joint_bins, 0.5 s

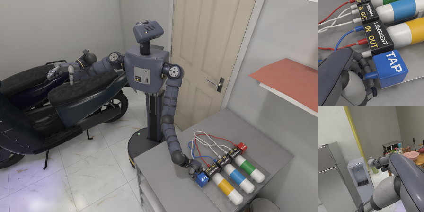R joints 55 55 -17 143 18 -108 106, 494 -317 499, 88 17 -43, 34 -87 35, 96, tips 15 -12 123, 21 106 124, 4 106 125, -13 107 122, -28 104 102. L joints 35 2 32 69 -56 -97 123, 509 524 23, 27 33 -90, 87 -49 9, 1, tips 15 -35 106, 18 -58 107, 6 -45 63, -10 -42 56, -22 -42 51. Torso joints 774. Camera 1071 480 1058, -69 -26 -67, -36 93 1

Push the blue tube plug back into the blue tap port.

126 130 131 129 130 129 128 255 128 128 128 128 128 128 128 128 128 128 128 128 128 128 128 120 123 126 144 131 130 118 0 128 128 128 128 128 128 128 128 128 128 128 128 128 128 128 128
